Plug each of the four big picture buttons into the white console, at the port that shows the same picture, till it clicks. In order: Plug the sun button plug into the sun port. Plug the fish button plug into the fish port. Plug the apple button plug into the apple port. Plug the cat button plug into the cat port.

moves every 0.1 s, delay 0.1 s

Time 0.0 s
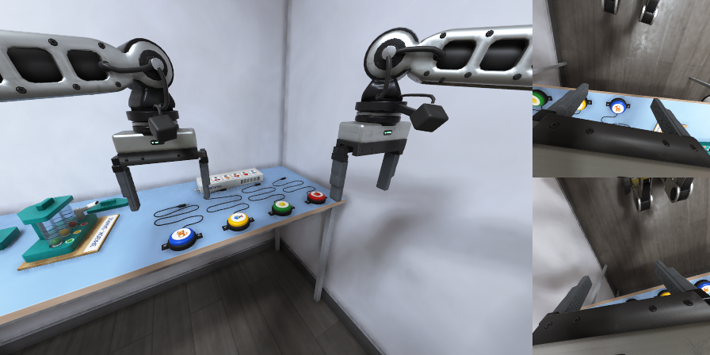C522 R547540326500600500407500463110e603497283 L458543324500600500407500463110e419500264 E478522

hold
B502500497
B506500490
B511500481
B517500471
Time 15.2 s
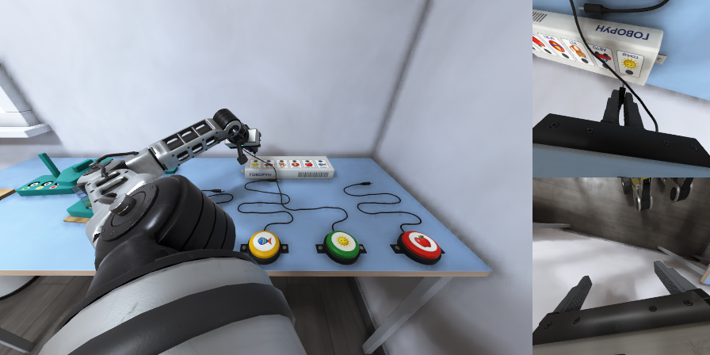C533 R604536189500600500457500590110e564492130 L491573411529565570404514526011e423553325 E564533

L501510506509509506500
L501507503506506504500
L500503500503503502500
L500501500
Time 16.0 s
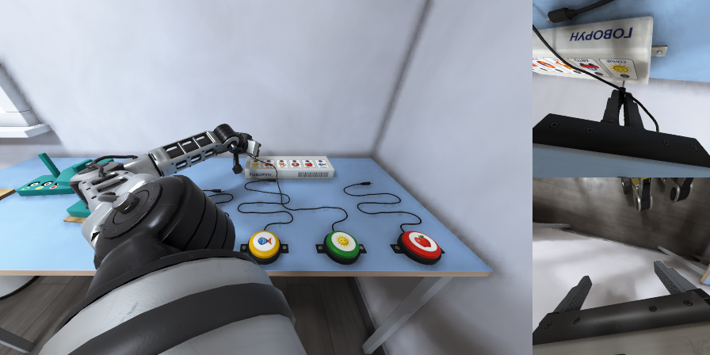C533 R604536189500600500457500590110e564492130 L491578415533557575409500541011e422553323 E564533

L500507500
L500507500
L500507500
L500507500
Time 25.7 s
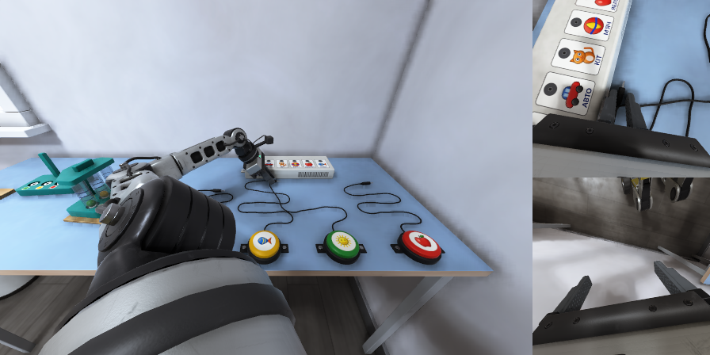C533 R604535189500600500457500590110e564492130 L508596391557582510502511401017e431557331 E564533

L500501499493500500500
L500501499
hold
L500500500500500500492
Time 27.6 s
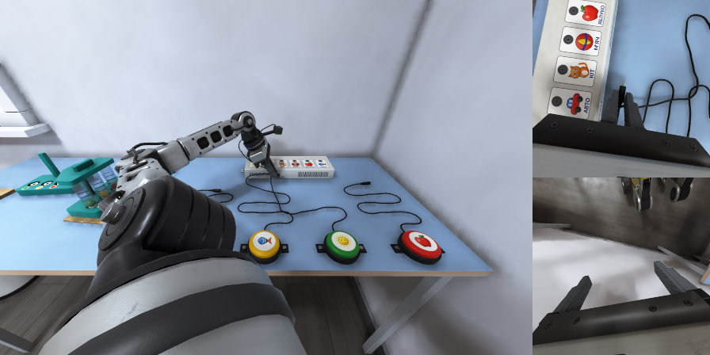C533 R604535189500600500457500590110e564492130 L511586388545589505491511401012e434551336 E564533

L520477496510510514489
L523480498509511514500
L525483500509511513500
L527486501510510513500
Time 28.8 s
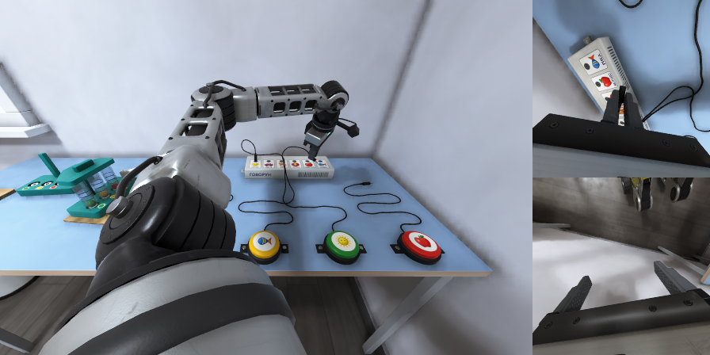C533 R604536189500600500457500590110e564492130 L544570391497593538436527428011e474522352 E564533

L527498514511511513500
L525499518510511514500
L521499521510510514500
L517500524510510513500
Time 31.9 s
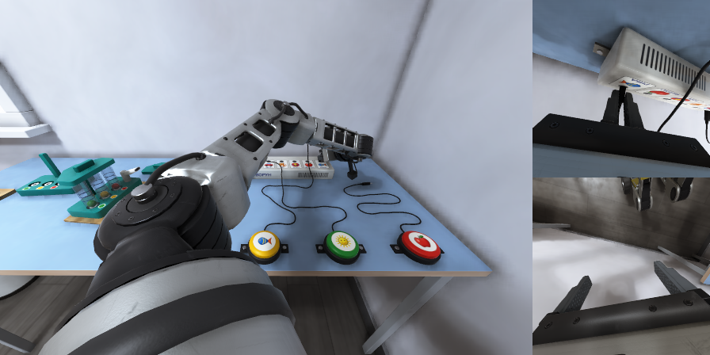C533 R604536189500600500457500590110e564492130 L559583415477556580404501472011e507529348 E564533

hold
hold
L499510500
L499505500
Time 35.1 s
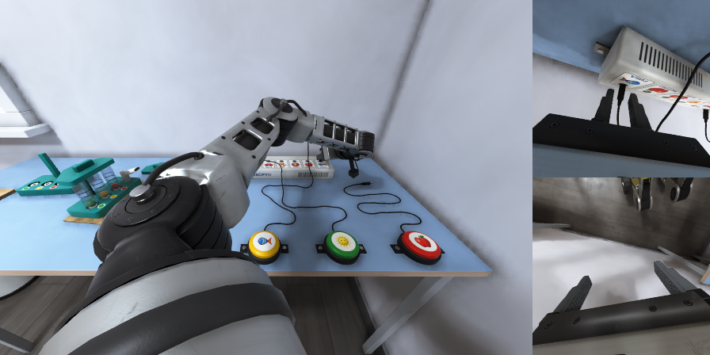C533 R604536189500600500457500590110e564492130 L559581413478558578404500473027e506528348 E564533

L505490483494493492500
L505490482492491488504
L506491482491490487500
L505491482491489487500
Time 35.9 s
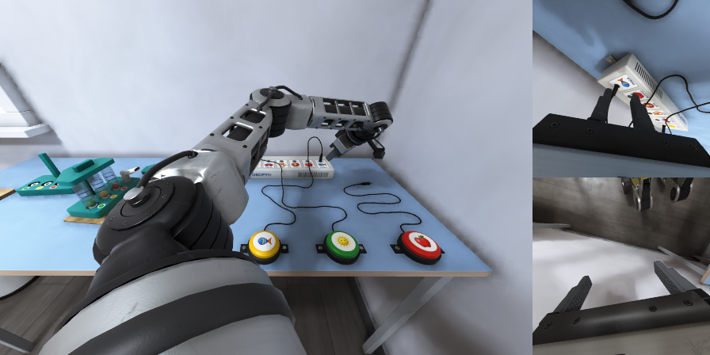C533 R604536189500600500457500590110e564492130 L563573398483580557419522446034e503523348 E564533

L508494481491489487500
L508495482491489486503
L509496483491489486500
L511496483490490486500
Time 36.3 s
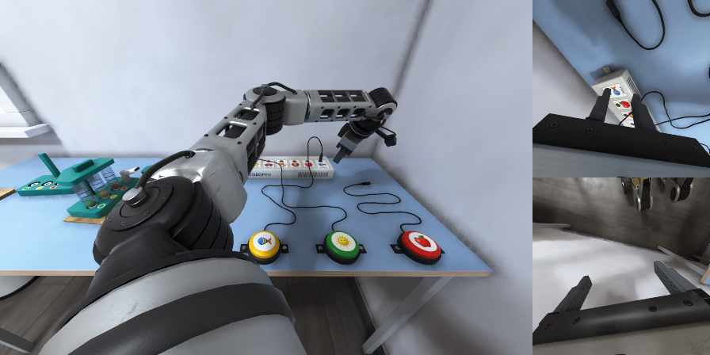C533 R604536189500600500457500590110e564492130 L567571390493590544434529431037e501522349 E564533

L514497484490490487500
L516498487491489487503
L519500490491489486500
L520501493491490486500
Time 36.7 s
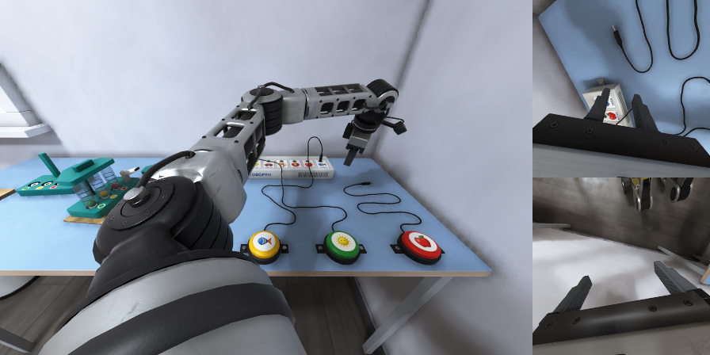C533 R604536189500600500457500590110e564492130 L573570383505595531452529417040e500523349 E564533

L520503496491490486500
L520505499491489486500
L519507502491489486500
L518509505491490486503
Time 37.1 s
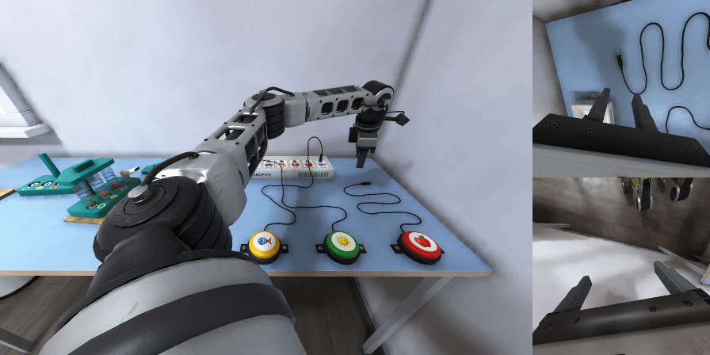C533 R604536189500600500457500590110e564492130 L581571382521596520472525407040e501525349 E564533

L516510507491490486500
L515511508491489486500
L513512508491489486500
L511512508491490487500
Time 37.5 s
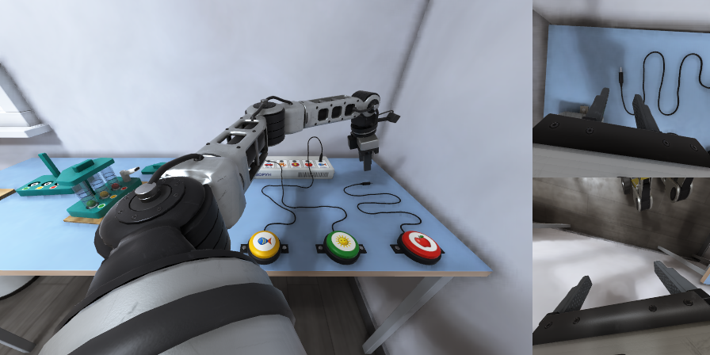C533 R604536189500600500457500590110e564492130 L588576385538592511491516402043e502530350 E564533

L509511508491490487500
L507509507492490487500
L504506506494492489500
L503503503496495493500
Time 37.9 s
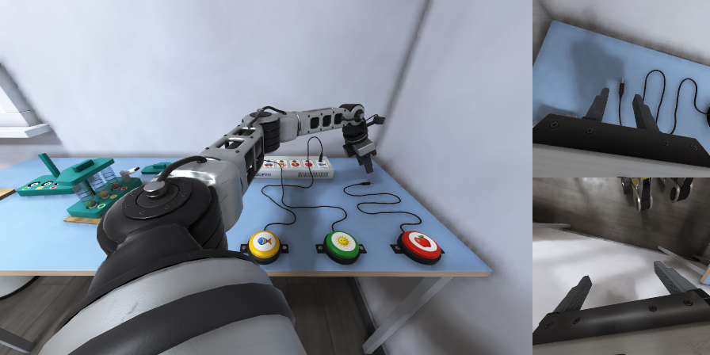C533 R604536189500600500457500590110e564492130 L592580388553584507508503400043e499535351 E564533

L501501501498497497500
hold
L500500500
hold
L500501500500500500491
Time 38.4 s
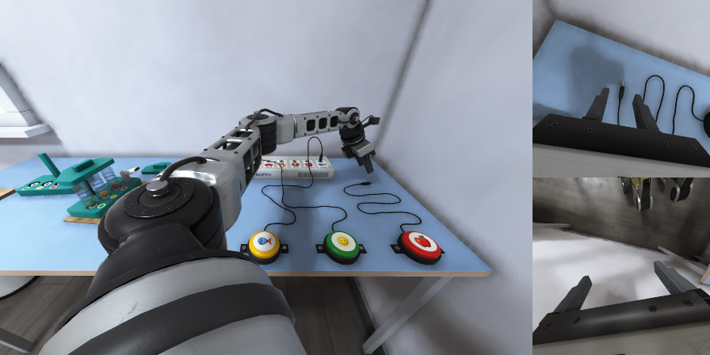C533 R604536189500600500457500590110e564492130 L592580389557582507512500401043e497536351 E564533

L502504499
L504509499500500500491
L506516498
L508521498500500500495
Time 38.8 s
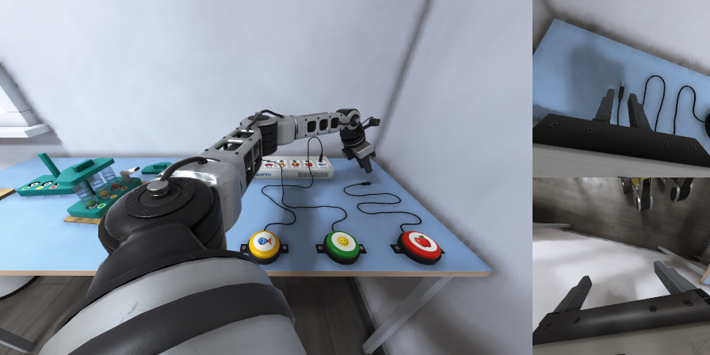C533 R604536189500600500457500590110e564492130 L593582388557582507512500401025e498537351 E564533

L507524499
L506524499
L503520499
L503515499500499499500
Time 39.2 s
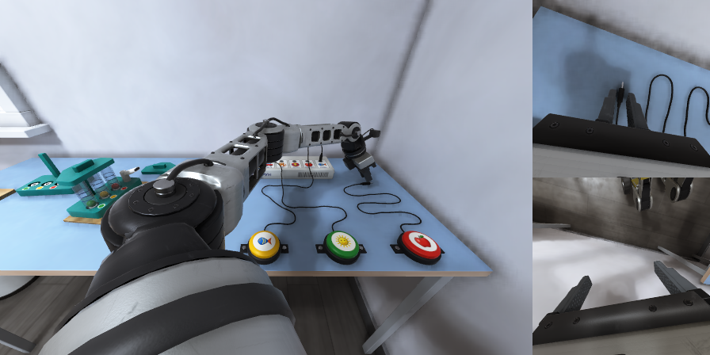C533 R604536189500600500457500590110e564492130 L596592388557582507512500401020e502541350 E564533

L501510500
L500507500
hold
hold
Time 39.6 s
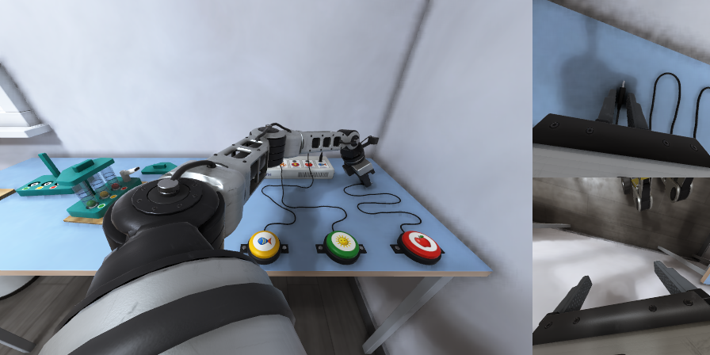C533 R604536189500600500457500590110e564492130 L597597387557582507512500401020e502543349 E564533

L500501500500500501480
hold
hold
hold
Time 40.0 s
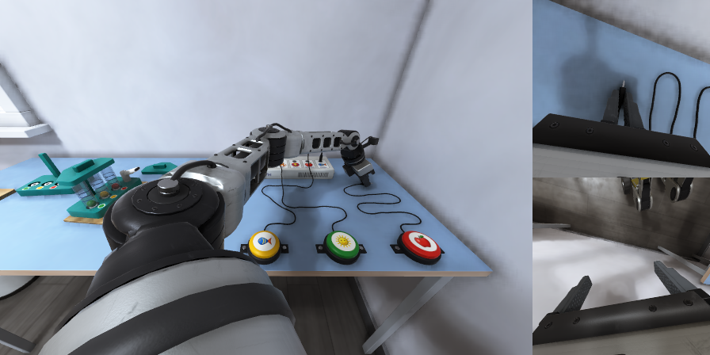C533 R604536189500600500457500590110e564492130 L597597387557582507512500401011e503543349 E564533

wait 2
L500497500
L499493500501501502500
L499484498503504505500
L498478497506507508500e506483499
L496475497508509511500e508479498
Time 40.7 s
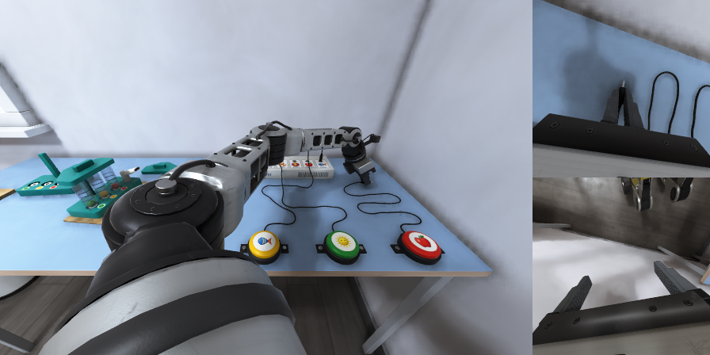C533 R604536189500600500457500590110e564492130 L596594387554584507510502401011e503541349 E564533

L493475497508510513500
L490476498508511514500
L486477499509511514500
L483480500509510513500
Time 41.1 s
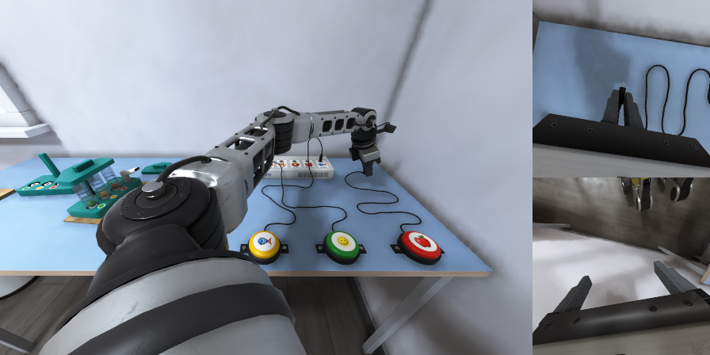C533 R604536189500600500457500590110e564492130 L593583386540591511494515401011e507533348 E564533

L481481500509510513500
L479484502508510514500
L478486503508510514500
L476489504509510513500
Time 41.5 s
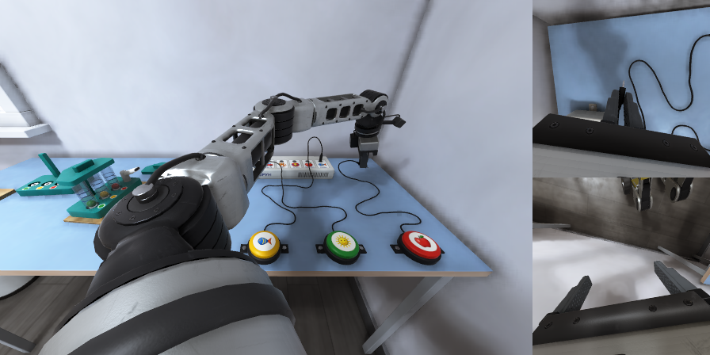C533 R604536189500600500457500590110e564492130 L585575386524595519475525406011e506527348 E564533

L474491505509510513500
L474493507508510513500
L475494508508511514500
L474496509509511514500
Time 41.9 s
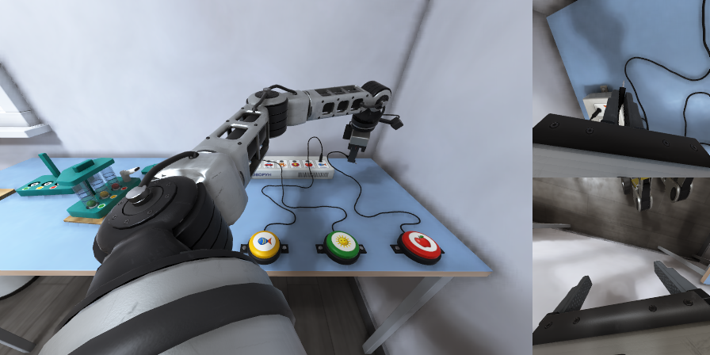C533 R604536189500600500457500590110e564492130 L575571389509595529456529415011e502524349 E564533

L474497509509510513500
L475497511509510513500
L476498513509510514500
L477499515509510514500
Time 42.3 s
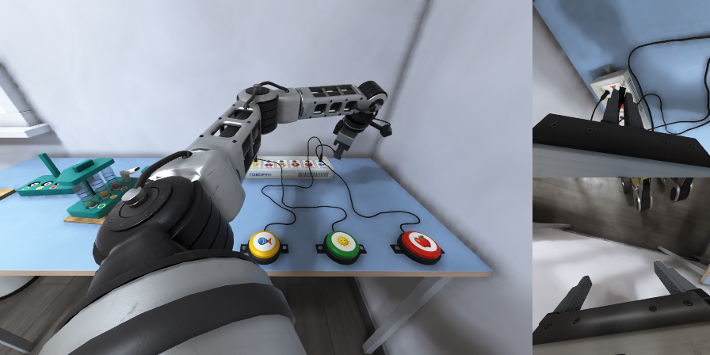C533 R604536189500600500457500590110e564492130 L564569393496591541438530427011e497522350 E564533

L477499517508510513500
L479500519508510513500
L481502520509510513500
L483504521509510513500
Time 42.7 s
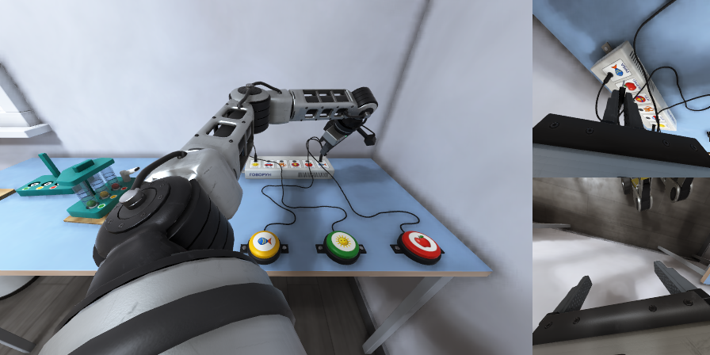C533 R604536189500600500457500590110e564492130 L554569400485583553423524441011e493522351 E564533

L484505522509510513500
L487509522509510513500
L490512520509511513500
L493514516509511514500e501502500
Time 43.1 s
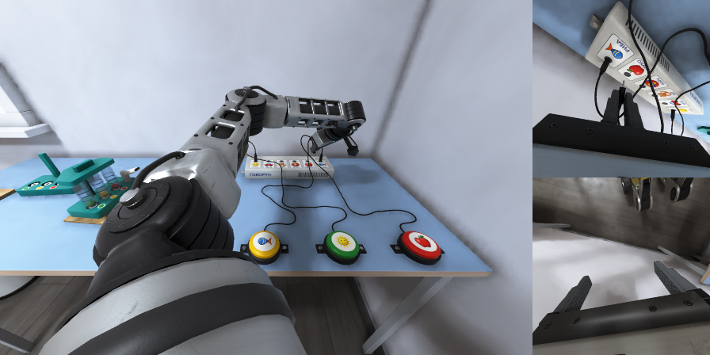C533 R604536189500600500457500590110e564492130 L548572409479572567411515457011e490524352 E564533

L495513511508510513500
L498509505506507509500
L499507502504505506500
hold
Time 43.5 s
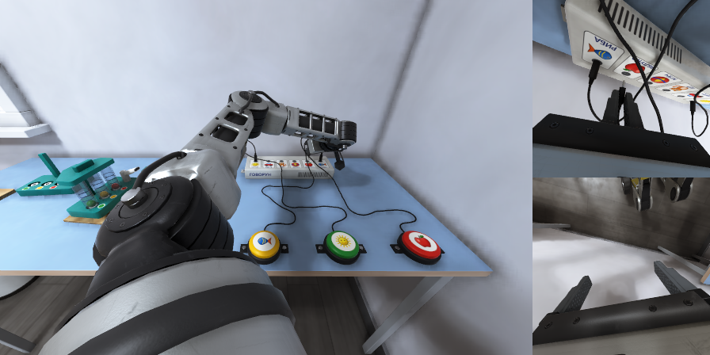C533 R604536189500600500457500590110e564492130 L545577414478560577404502471011e491525352 E564533

L500501500501501501500
L500500500
hold
L500501500
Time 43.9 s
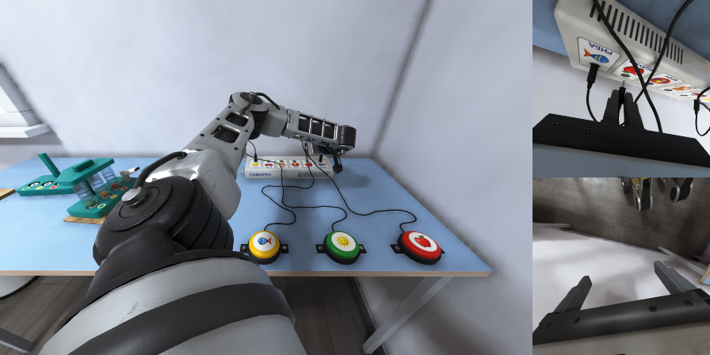C533 R604536189500600500457500590110e564492130 L545578414478557579404500473011e491526352 E564533

L500503500
L500505500
L500507500
L500507500
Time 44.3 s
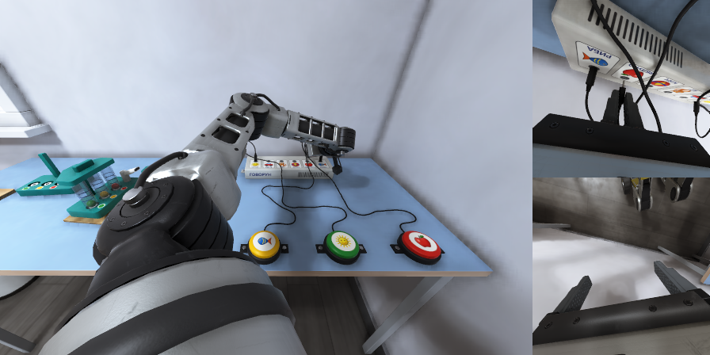C533 R604536189500600500457500590110e564492130 L545579414478557579404500473011e491526352 E564533

L500507500
L500506500
L500505500
hold
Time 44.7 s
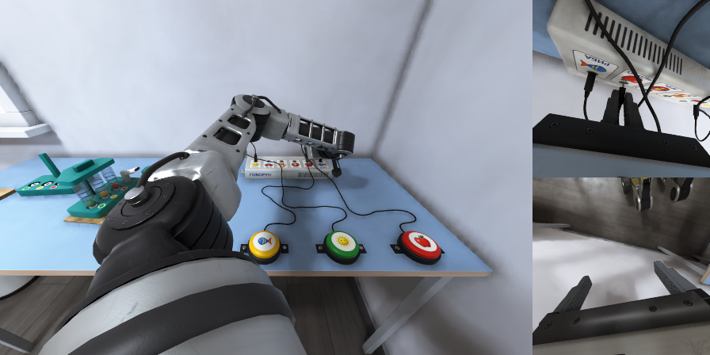C533 R604536189500600500457500590110e564492130 L545581415478557579404501473011e492527352 E564533

L500504500
hold
L500504500
L500507500
L500510500
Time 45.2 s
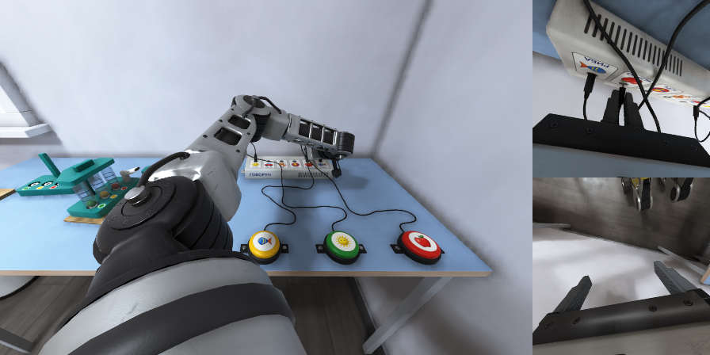C533 R604536189500600500457500590110e564492130 L545582415478557579404501473011e492527352 E564533

L500513500
L500516500
L500517501
L500516501
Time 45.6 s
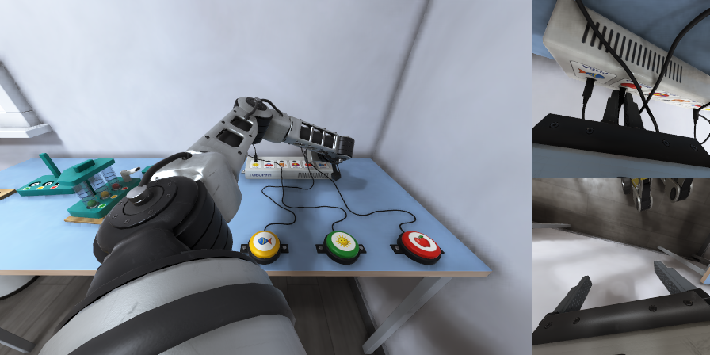C533 R604536189500600500457500590110e564492130 L545584415478555580404501473011e493528352 E564533

hold
L499515500
L499511500
L499506500
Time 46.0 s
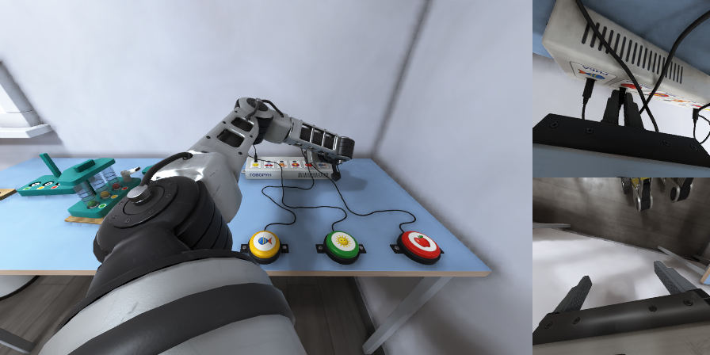C533 R604536189500600500457500590110e564492130 L545584415477554581404501472011e493529352 E564533

L500502500
L500499500497500500500
L500498500
hold
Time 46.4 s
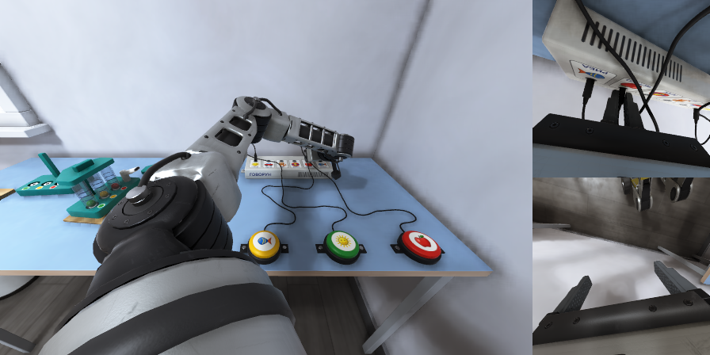C533 R604536189500600500457500590110e564492130 L545583414478557579404500473011e492528352 E564533

hold
L500498500500500500513
hold
hold
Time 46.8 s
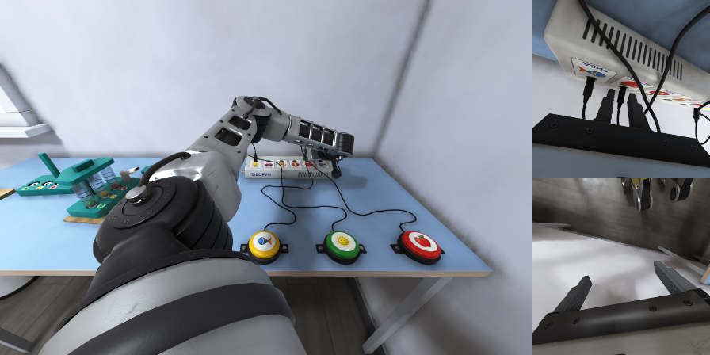C533 R604535189500600500457500590110e564492130 L545583415478557579404500473024e492528352 E564533

hold
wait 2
L501497495500500500503
L503493489
L505487480498499498500
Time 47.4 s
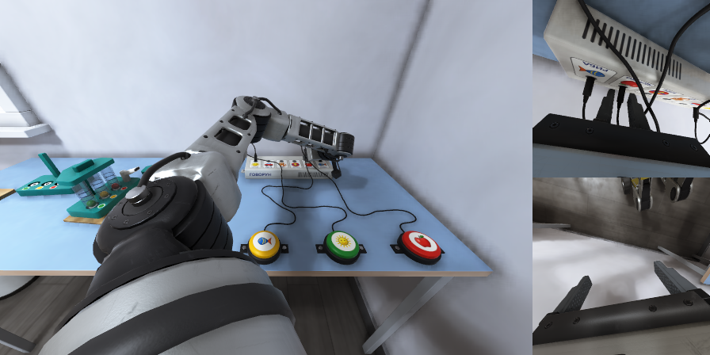C533 R604536189500600500457500590110e564492130 L545582414478557579404500473026e492527352 E564533

L505484472496496495500
L502483467494494492500
L497484465491492490504
L488487465490490488500
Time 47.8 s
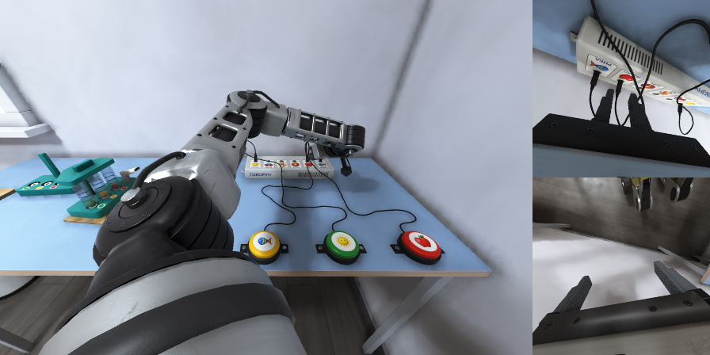C533 R604536189500600500457500590110e564492130 L547576403478563575405505469027e489525352 E564533

L481489468490490487500
L472493474490490487500
L467496479489490487503
L463497484489490488500
